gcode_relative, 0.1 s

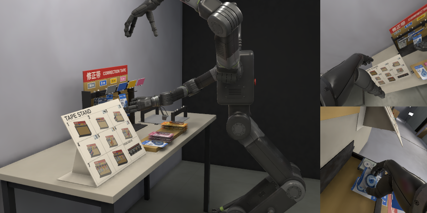R 576 7 164, 96 -14 -23, 15 99 6, 44, tips 15 17 124, 24 75 125, 6 75 125, -10 42 56, -22 42 51. L 370 365 567, 0 0 -100, -100 0 0, 96, tips 15 12 123, 21 -106 124, 4 -106 125, -13 -107 122, -28 -104 102. Base. Camera -78 1749 542, 26 -95 -19, -97 -26 -1

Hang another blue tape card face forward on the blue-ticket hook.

T1 G91 G1 X5.8 Y-0.8 Z-1.6 A-0.2 B-1.0 C0.0 S29.1
